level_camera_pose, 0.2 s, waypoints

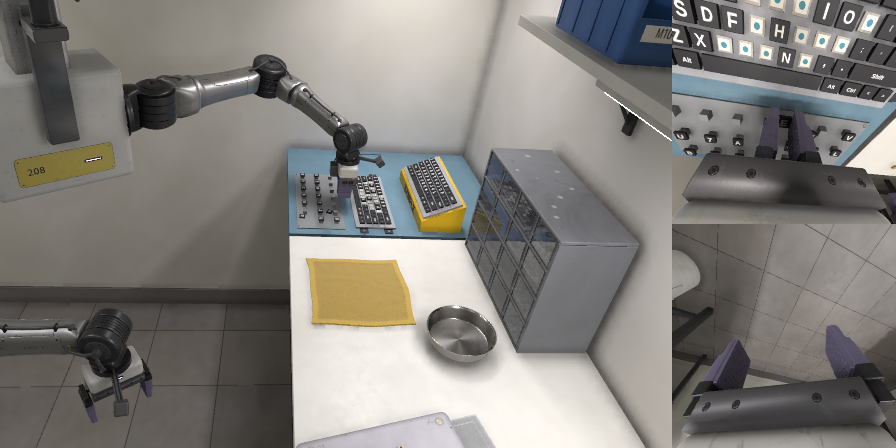R -341 896 672, 0 100 0, -79 0 -61, 94. L 97 797 1367, 0 100 0, 9 0 -100, 15. Camera 1591, 5 55 83, 100 -9 0
R415724418500600500421500439094 L524699592500600500509500400015

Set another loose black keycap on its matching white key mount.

L533699600500600500509500400000
